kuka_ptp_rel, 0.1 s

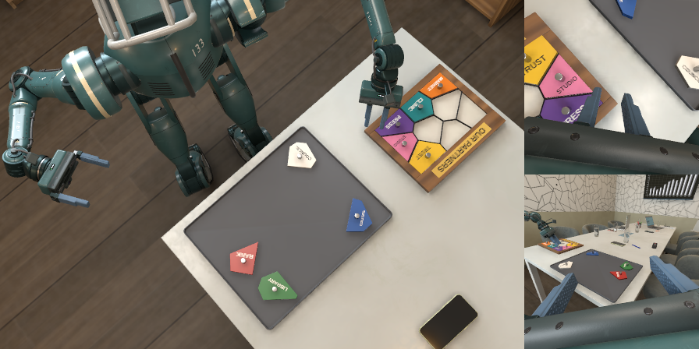R joints -52 31 69 137 -40 62 -78, 263 -321 1025, 68 73 -7, 72 -64 28, 110. L joints 89 97 -104 109 -76 47 -36, 408 423 837, 42 -34 -84, -64 -77 -1, 32. Torso joints 318. Base. Camera 829 -30 2271, -29 7 -95, 46 88 -8

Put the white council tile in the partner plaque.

L: PTP_REL {A1 -0.67, A2 -0.63, A3 0.45, A4 2.56, A5 -0.61, A6 0.02, A7 0.19}
